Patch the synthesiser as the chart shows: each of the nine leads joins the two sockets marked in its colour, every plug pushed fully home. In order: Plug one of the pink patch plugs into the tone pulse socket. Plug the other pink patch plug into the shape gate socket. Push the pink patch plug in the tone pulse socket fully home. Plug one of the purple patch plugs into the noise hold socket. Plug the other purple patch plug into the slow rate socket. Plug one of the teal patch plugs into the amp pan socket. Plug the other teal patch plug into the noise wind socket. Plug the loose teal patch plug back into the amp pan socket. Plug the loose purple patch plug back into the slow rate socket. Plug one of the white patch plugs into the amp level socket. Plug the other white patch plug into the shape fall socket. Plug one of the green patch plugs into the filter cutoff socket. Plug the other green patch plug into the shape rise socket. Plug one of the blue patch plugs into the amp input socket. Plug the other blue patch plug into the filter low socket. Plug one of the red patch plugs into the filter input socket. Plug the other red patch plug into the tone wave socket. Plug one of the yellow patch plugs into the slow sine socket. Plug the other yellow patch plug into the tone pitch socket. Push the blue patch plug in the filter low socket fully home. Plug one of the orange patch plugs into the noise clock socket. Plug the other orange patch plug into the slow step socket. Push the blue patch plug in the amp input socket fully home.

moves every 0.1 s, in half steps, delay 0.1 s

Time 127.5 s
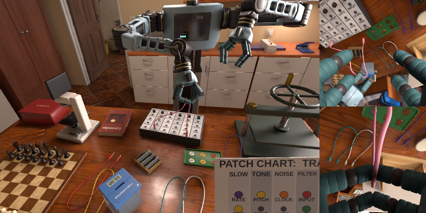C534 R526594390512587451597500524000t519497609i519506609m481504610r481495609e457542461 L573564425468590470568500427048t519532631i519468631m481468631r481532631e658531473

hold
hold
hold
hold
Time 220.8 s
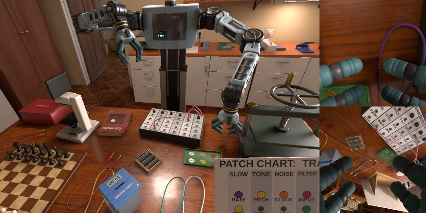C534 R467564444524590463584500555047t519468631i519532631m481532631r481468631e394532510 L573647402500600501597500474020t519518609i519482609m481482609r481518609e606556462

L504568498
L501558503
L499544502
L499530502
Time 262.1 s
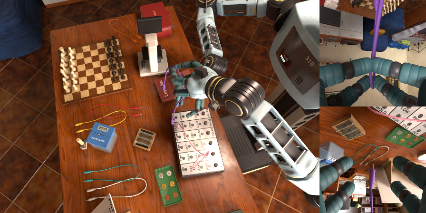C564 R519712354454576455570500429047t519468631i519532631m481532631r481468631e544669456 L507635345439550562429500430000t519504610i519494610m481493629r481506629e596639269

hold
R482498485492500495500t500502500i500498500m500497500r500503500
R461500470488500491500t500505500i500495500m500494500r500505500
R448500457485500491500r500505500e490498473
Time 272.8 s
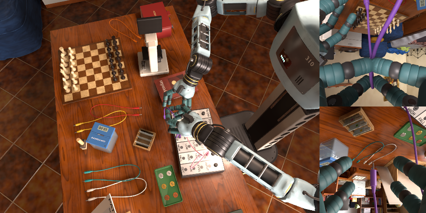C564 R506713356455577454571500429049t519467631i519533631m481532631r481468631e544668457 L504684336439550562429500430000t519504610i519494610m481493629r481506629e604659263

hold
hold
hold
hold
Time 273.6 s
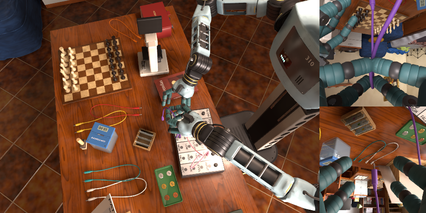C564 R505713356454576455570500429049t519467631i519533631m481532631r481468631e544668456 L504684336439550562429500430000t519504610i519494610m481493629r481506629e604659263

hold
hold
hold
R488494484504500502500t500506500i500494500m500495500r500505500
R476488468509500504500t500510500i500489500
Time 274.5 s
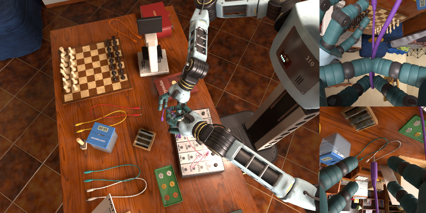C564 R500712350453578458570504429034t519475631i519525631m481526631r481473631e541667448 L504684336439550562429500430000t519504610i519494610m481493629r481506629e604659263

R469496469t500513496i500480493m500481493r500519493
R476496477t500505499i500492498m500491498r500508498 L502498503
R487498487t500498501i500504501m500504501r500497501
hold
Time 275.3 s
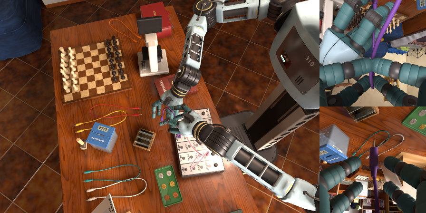C564 R493711343453578458570504429027t519479631i519522631m481522631r481479631e540666440 L504684336439550562429500430000t519504610i519494610m481493629r481506629e604659263

R501500497
R500500496
hold
hold
hold
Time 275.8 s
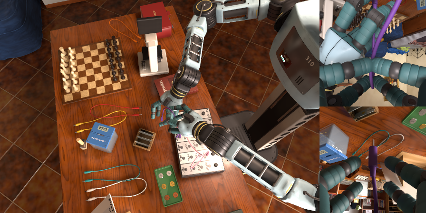C564 R493711343453578458570504429027t519478631i519522631m481522631r481478631e540666440 L504684336439550562429500430000t519504610i519494610m481493629r481506629e604659263

hold
R501500502t500505500i500496500m500496500r500504500
hold
Rt500505500i500496500m500496500r500504500
R501498502t500505500i500496500m500496500r500504500
Rt500505500i500496500m500496500r500504500
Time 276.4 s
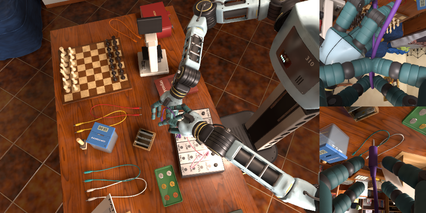C564 R493712343453578458570504429019t519483631i519519631m481519631r481482631e540667439 L504684336439550562429500430000t519504610i519494610m481493629r481506629e604659263

Rt500505500i500496500m500496500r500504500
Rt500505500i500496500m500496500r500504500
Rt500505500i500496500m500496500r500504500
Rt499500500i500501500m500496500r500504500
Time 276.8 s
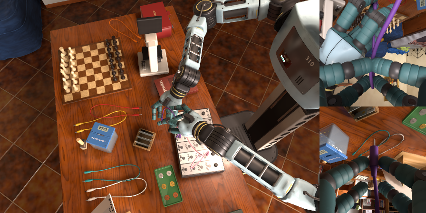C564 R493711343453578458570504429009t519489631i519514631m481514631r481486631e540666439 L504684336439550562429500430000t519504610i519494610m481493629r481506629e604659263

Rt500499500m500496500r500504500
Rm500496500r500504500
Rm500496500r500504500
Rm500496500r500504500
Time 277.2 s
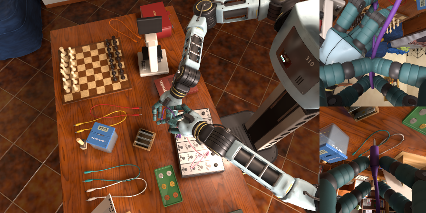C564 R493711343453578458570504429010t519489631i519515631m481510631r481491631e540666439 L504684336439550562429500430000t519504610i519494610m481493629r481506629e604659263

Rm500496500r500504500
Rt500512495i500484494m500486493r500514493
Rt500506500i500496500m500497500r500503500
Rt500504498i500495498m500493497r500507497
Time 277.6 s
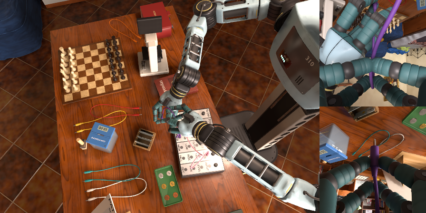C564 R493711343453578458570504429006t519491631i519514630m481506631r481494631e540666439 L504684336439550562429500430000t519504610i519494610m481493629r481506629e604659263

Rt500513492i500478489m500478487r500522487
Rt500523485i500464477m500465474r500535474
Rt500525483i500461472m500462468r500538468
Rt500524485m500463469r500537469
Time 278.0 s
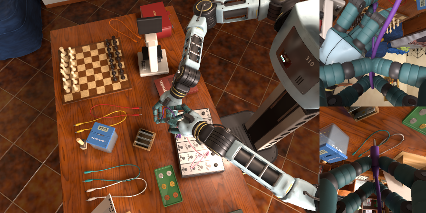C564 R493711343453578458570504429004t519493629i519513630m481505631r481495631e540666439 L504684336439550562429500430000t519504610i519494610m481493629r481506629e604659263

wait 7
R505500504 L507500503
R510500505e499494506 L510500505
R529502517 L529506517
R559506534497500499500 L556514534
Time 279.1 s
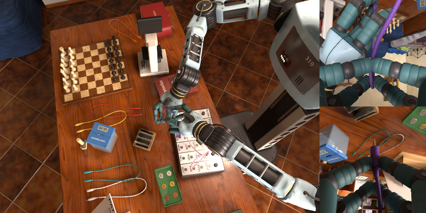C564 R493712343453578458570504429004t519493629i519513630m481505630r481496630e540666440 L505684336439550562429500430000t519504610i519494610m481493629r481506629e604659262

R586512552 L584522549
R607516563t500523486 L603526561
R617518569497500499500 L612528567
R620518569 L615532568e530518488
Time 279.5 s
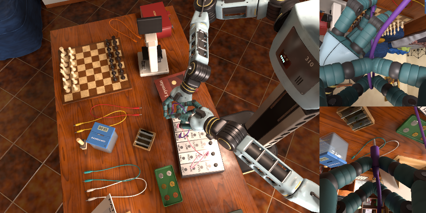C564 R505713350453577457570504429004t519493629i519513630m481505630r481496630e542667449 L516687342439550561429500429000t519504610i519494610m481493629r481506629e609659260

R620520569496498498500 L615534568e526526493
R620520569 L616534567
R609528562 L606538562
R590542550499500498500 L587544550
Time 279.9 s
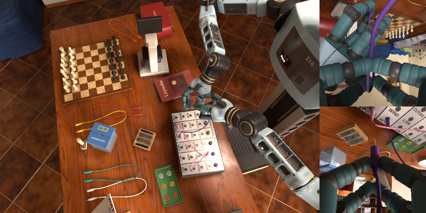C564 R525716361453576455571502429004t519493629i519513630m481505630r481496630e547670462 L535693353439550561429500430000t519504610i519494610m481493629r481506629e614664258

R560560533499500498500 L560558536
R534580517i500461471 L534572521e512544512
R514592508 L519582512e512540512
R506598501 L513584506e515542512
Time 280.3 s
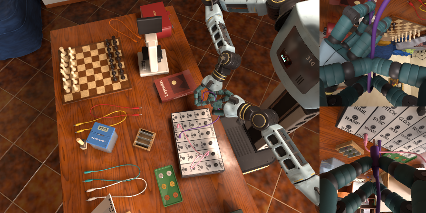C564 R537725368454576455571501429004t519493629i519513630m481505630r481496630e552674468 L547702360439550562429500430000t519504610i519494610m481493629r481506629e617672260

R504594502e510532489 L512582504e521550515
R507586503 L509576504e525554518
R505568504t499522487 L507562503e525546518
R505550504 L504548500e520534513
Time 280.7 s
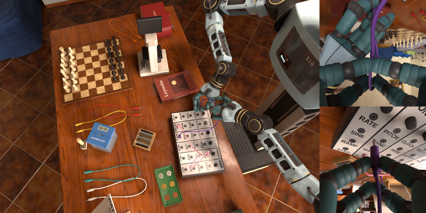C564 R537742368454576455571501429004t519493629i519513630m481505630r481496630e554680467 L548716361439550562429500430000t519504610i519494610m481493629r481506629e621680262

R504530502 L503528501e512522509
Le506512506
hold
hold
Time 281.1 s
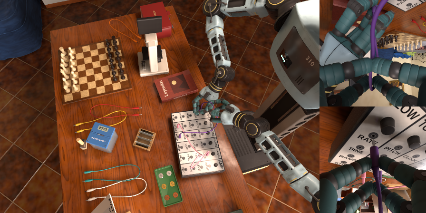C564 R538748369454576455571501430004t518493629i519513630m481505630r481496630e555683466 L549722361439550562429500430000t519504610i519494610m481493629r481506629e623685264

hold
R499500503496506498500
R498500504494512494500 L503500501
R499500506491514494500
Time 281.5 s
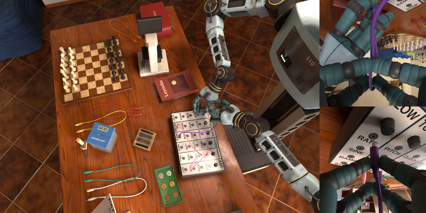C564 R537748369454576455570499428004t518493629i519513630m481505630r481496630e555683466 L549722361439550562429500430000t519504610i519494610m481493629r481506629e624685264

R499500506493512493500
R499500503495506496500
hold
hold
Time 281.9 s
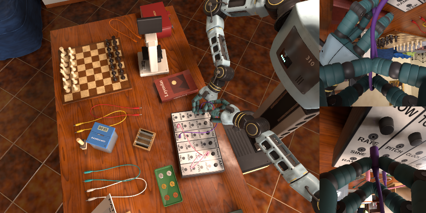C564 R537749369454576455565494424004t518493629i519513630m481505630r481496630e556683467 L549723361439550562429500430000t519504610i519494610m481493629r481506629e624685264

hold
R502502499 L502500499
R501504497502502499500 L500502500e504508502
R500506496 L500506500e508512505
R501506497t501522487i499461470 L501508502e509514506
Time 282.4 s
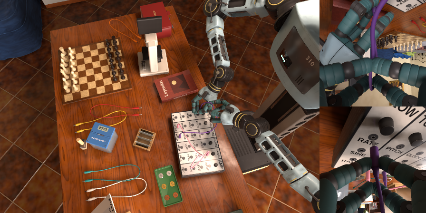C564 R537749369454577455565494424004t518493629i519513630m481505630r481496630e556684466 L549723361439550562429500430000t519504610i519494610m481493629r481506629e624685264

R500508500 L503508501e509514506
R503510501 L503510501e510514508
R503514501 L503514501e511516507
R503516501 L503516501e511516510
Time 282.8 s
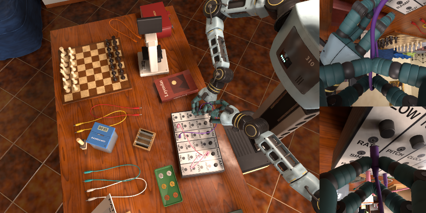C564 R536751369454577456564494424004t519493629i519513630m481505630r481496630e556684466 L549724361439550562429500430000t519504610i519494610m481493629r481506629e625688265

R503520501 L503516501e510516508
R503522501 L503514501e510514508
R501522502 Le506508506
R501524502
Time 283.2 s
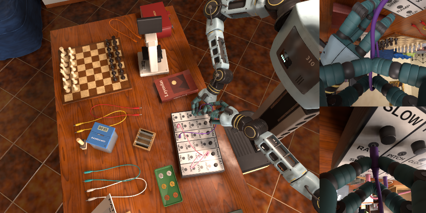C564 R536753369454577455565494424004t519493629i519513630m481505630r481496630e557685465 L549727361439550562429500430000t519504610i519494610m481493629r481506629e627690266

hold
hold
Rt500525484i500463474
hold
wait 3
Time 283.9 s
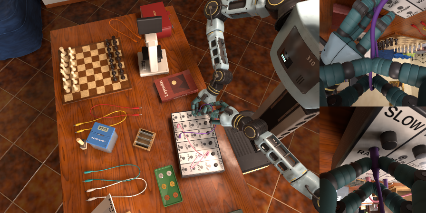C564 R536754369454577455565494424003t518493629i519513630m481505630r481496630e557686465 L549728362439550562429500430000t519504610i519494610m481493629r481506629e628691267

L499500498
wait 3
R500508500
R500504500
R500500500500500500500
R500496500 L500498500
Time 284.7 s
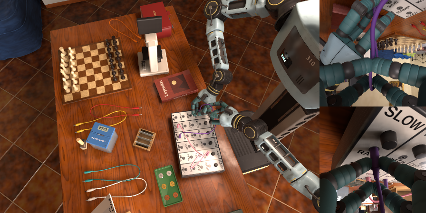C564 R536754369454577455565494424004t518493629i519513630m481505630r481496630e557686465 L549728361439550562429500430000t519504610i519494610m481493629r481506629e628691267

hold
hold
hold
Rt500518490i500470482m500470479r500530479
R500502500500500500500t500506497i500489495m500489494r500511494
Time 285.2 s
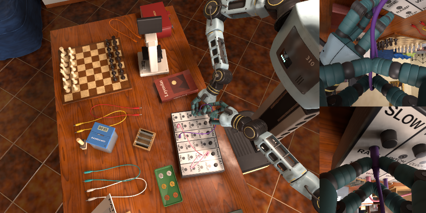C564 R536754369454577455565494424005t518493629i519514630m481505631r481495631e557686465 L549727361439550562429500430000t519504610i519494610m481493629r481506629e628691267

Rt500499500i500501500m500501500r500499500
Rt500497500i500503500m500503500r500497500
R503496501t500495500i500504500m500505500r500495500
R504484502t500481501i500517500m500519500r500480500
R508460505t500478501i500522500m500523500r500476500
R510436508t500483501i500514500
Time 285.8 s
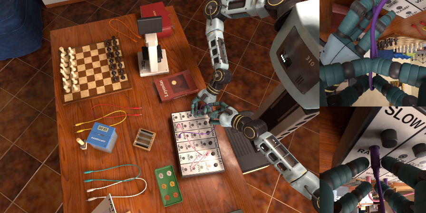C564 R536753369455577456565494424019t518485630i519520631m481513631r481488631e557685465 L548728361439550562429500430000t519504610i519494610m481493629r481506629e628691267

R511418510i500504501m500511500
R503408512
R482404509i500498500
R458398505
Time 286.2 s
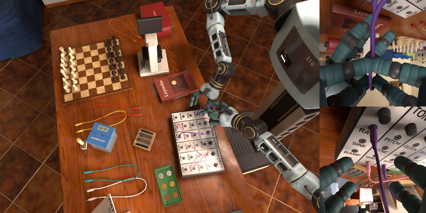C564 R538742371455577456564494424049t518468631i519533631m481531631r481469631e556681469 L548727361439550562429500430000t519504610i519494610m481495629r481507630e628691267

R439390504
R430380508m500506499
R431388521m500504499e491430524 L500502504497500499500
R435390531 L497498502494500494500
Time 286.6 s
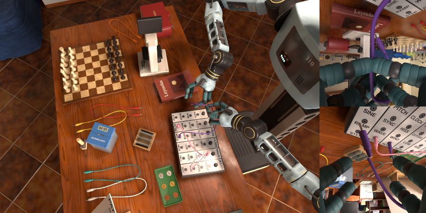C564 R529725372454577455565495424048t518468631i519532631m481531631r481468631e554672472 L548727361439550562429500430000t519504610i519494610m481497628r481509631e628691267

R447388540503496498500 L480492505483500484500
R461388547507488496500m500499500 L461488510472500473500
R485388556515478493500 L446484515461500463500
R506388562520468490500 L438482517454500456500
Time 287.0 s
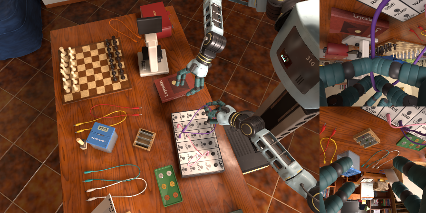C564 R519706378456578456566495425048t518468631i519532631m481533631r481468631e555660478 L545727362443558558429500429000t519504610i519494610m481495629r481508630e621690268

R522392566523462488500 L433482520451500451500
R529396562525460487500 L432486523451502451500
R520412551521464489500 L431494526449502452500
R506430536518472491500 L432502528450500453500
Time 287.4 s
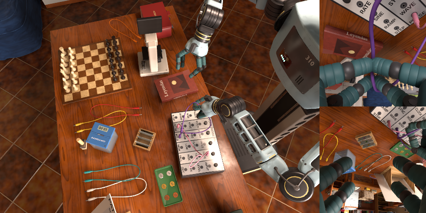C564 R521688389469586458579499439048t518468631i519532631m481532631r481468631e560651484 L534726364462584538429500430000t519504610i519494610m481495629r481508630e597684280

R498458520510482494500 L442504524456500459500
L457504517466500467500
L476502510480500482500
hold
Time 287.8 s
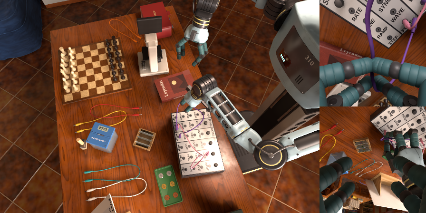C564 R521679394478590461586500450048t518468631i519532631m481532631r481468631e560649484 L524727368486598515428501430000t519504610i519494610m481495629r481508630e580676300

hold
hold
hold
L502500499500500500500
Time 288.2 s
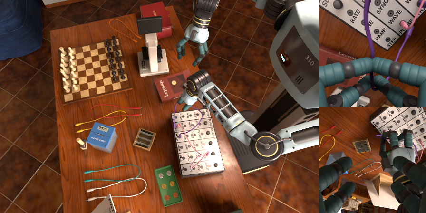C564 R522679394478590462587500450048t518468631i519532631m481532631r481468631e560649484 L523727369489599511429500430000t519504610i519494610m481495629r481508630e578675304

hold
hold
R503498498
hold
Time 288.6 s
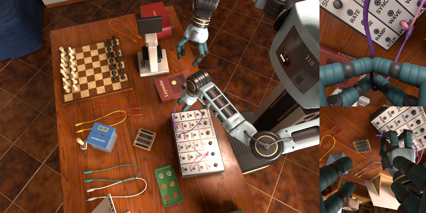C564 R522679394478590462587500450048t518468631i519532631m481532631r481468631e560649484 L523727369490599511429500430000t519504610i519494610m481495629r481508630e578675304

R504496495 L505498497
hold
hold
hold
hold
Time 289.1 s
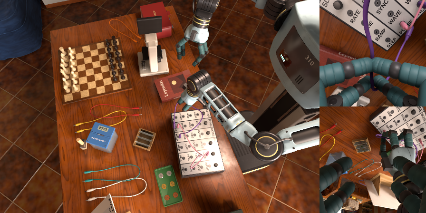C564 R522679394478590462587500450048t518468631i519532631m481532631r481468631e560649484 L523727368489599511429500430000t519504610i519494610m481495629r481508630e578675304

Lt500491494i500516488m500497501r500501500
Lt500506513i500498513m500477507r500523506
Lt500533524i500456525m500453506r500541506
Lt500557518i500444519m500451502r500552500
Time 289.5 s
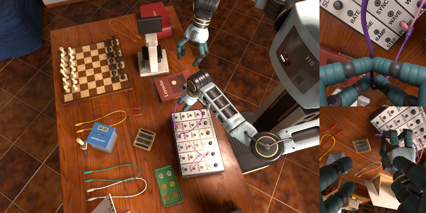C564 R522679394478590462587500450048t518468631i519532631m481532631r481468631e560649484 L523727368490599511429500430000t519505614i519494613m481489631r481512632e578675304

Lm500461497r500538497
Lt500528498i500473498m500476494r500524494
Lt500512498i500486497m500488496
Lt500506499
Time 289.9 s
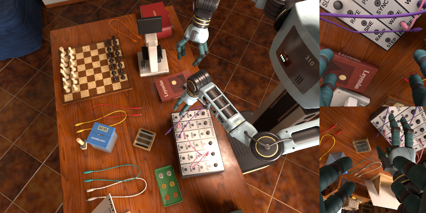C564 R522679394478590462587500450048t518468631i519532631m481532631r481468631e560649484 L523727368490599511429500430102t519560632i519441633m481440633r481561633e578675304

hold
Lm500499500r500501500
L503492498
L507466496
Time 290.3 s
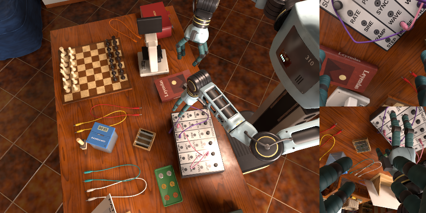C564 R522679394478590462587500450048t518468631i519532631m481532631r481468631e560649484 L523727368489599511429500430112t519566631i519434631m481434631r481566631e578675304

L514436489
L534406475501500502500
L549386461504500502500
L549364461506500506500
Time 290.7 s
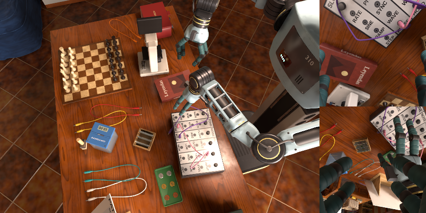C564 R522679394478590461587500450048t518468631i519532631m481532631r481468631e560649484 L525718367489599511429500430112t519566631i519434631m481434631r481566631e578672301

L541354468510500508500
L529364478510500508500
L518392487509500506500
L510434494
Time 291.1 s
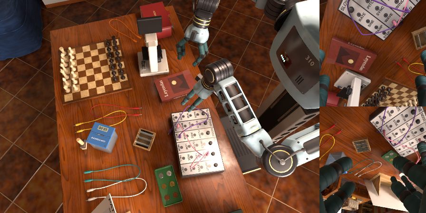C564 R522679393478590461587500450048t518468631i519532631m481532631r481468631e560649484 L532696362484597516429500430112t519566631i519434631m481434631r481566631e580665292

hold
hold
L503496498
hold
